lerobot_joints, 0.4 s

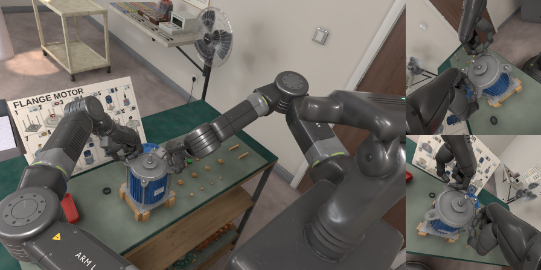R joints 108 24 -106 118 65 -86 108, 433 -53 1046, -1 0 -100, 98 -21 -1, 0, tips 17 35 106, 19 56 108, 7 44 69, -10 41 61, -21 40 56. L joints 90 23 -86 64 118 -74 -60, 536 49 1045, 0 2 -100, 13 99 2, 0, tips 16 -35 106, 19 -55 108, 7 -44 67, -9 -40 60, -21 -39 54. Torso joints 348. Base. Camera -4 337 1664, 52 -59 -62, -64 -75 17
{"right_j1.pos": 108.0, "right_j2.pos": 24.0, "right_j3.pos": -105.7, "right_j4.pos": 117.7, "right_j5.pos": 64.8, "right_j6.pos": -85.6, "right_j7.pos": 108.3, "right_grip.pos": 0, "right_thumb_x.pos": 17.3, "right_thumb_y.pos": 34.9, "right_thumb_z.pos": 105.9, "right_index_x.pos": 18.8, "right_index_y.pos": 55.5, "right_index_z.pos": 107.9, "right_middle_x.pos": 6.7, "right_middle_y.pos": 43.9, "right_middle_z.pos": 68.8, "right_ring_x.pos": -9.6, "right_ring_y.pos": 41.0, "right_ring_z.pos": 61.5, "right_little_x.pos": -21.2, "right_little_y.pos": 39.6, "right_little_z.pos": 55.6, "left_j1.pos": 89.7, "left_j2.pos": 22.9, "left_j3.pos": -85.6, "left_j4.pos": 64.5, "left_j5.pos": 118.1, "left_j6.pos": -73.6, "left_j7.pos": -59.5, "left_grip.pos": 0, "left_thumb_x.pos": 16.1, "left_thumb_y.pos": -35.3, "left_thumb_z.pos": 106.1, "left_index_x.pos": 18.8, "left_index_y.pos": -55.2, "left_index_z.pos": 107.7, "left_middle_x.pos": 6.5, "left_middle_y.pos": -43.7, "left_middle_z.pos": 67.3, "left_ring_x.pos": -9.4, "left_ring_y.pos": -40.1, "left_ring_z.pos": 59.9, "left_little_x.pos": -21.1, "left_little_y.pos": -39.5, "left_little_z.pos": 54.5, "t1.pos": 347.9, "forward.pos": 0.0, "left.pos": 0.0, "turn_left.pos": 0.0}

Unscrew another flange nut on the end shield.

{"right_j1.pos": 106.3, "right_j2.pos": 36.9, "right_j3.pos": -105.9, "right_j4.pos": 119.4, "right_j5.pos": 64.7, "right_j6.pos": -58.0, "right_j7.pos": 63.7, "right_grip.pos": 0, "right_thumb_x.pos": 18.3, "right_thumb_y.pos": 42.4, "right_thumb_z.pos": 102.5, "right_index_x.pos": 19.7, "right_index_y.pos": 48.0, "right_index_z.pos": 103.4, "right_middle_x.pos": 6.8, "right_middle_y.pos": 43.9, "right_middle_z.pos": 66.5, "right_ring_x.pos": -10.6, "right_ring_y.pos": 42.1, "right_ring_z.pos": 59.2, "right_little_x.pos": -21.2, "right_little_y.pos": 40.4, "right_little_z.pos": 54.3, "left_j1.pos": 97.8, "left_j2.pos": 32.1, "left_j3.pos": -98.7, "left_j4.pos": 87.9, "left_j5.pos": 96.6, "left_j6.pos": -48.8, "left_j7.pos": -0.9, "left_grip.pos": 0, "left_thumb_x.pos": 18.6, "left_thumb_y.pos": -45.5, "left_thumb_z.pos": 100.9, "left_index_x.pos": 20.6, "left_index_y.pos": -45.8, "left_index_z.pos": 102.4, "left_middle_x.pos": 6.6, "left_middle_y.pos": -43.7, "left_middle_z.pos": 63.4, "left_ring_x.pos": -9.9, "left_ring_y.pos": -40.6, "left_ring_z.pos": 57.2, "left_little_x.pos": -21.2, "left_little_y.pos": -40.7, "left_little_z.pos": 51.8, "t1.pos": 348.9, "forward.pos": 0.1, "left.pos": 0.0, "turn_left.pos": 0.0}
